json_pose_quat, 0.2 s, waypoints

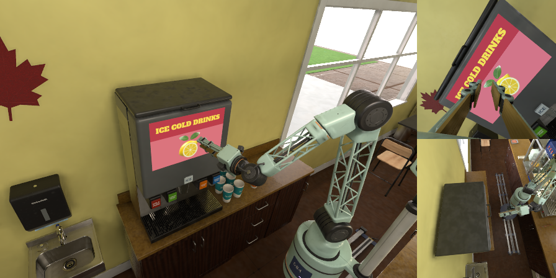R 487 -560 1671, 12 -99 -9, -44 3 -90, 32. Base. Camera 1047 259 2335, -49 -68 -54, -84 54 7
{"arm": {"position": [0.487, -0.560, 1.671], "rotation": [0.111, 0.209, -0.708, 0.665], "gripper": 0.032}, "base": [0.000, 0.000, 0.000]}

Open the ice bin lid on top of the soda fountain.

{"arm": {"position": [0.484, -0.567, 1.723], "rotation": [0.074, 0.140, -0.709, 0.688]}}
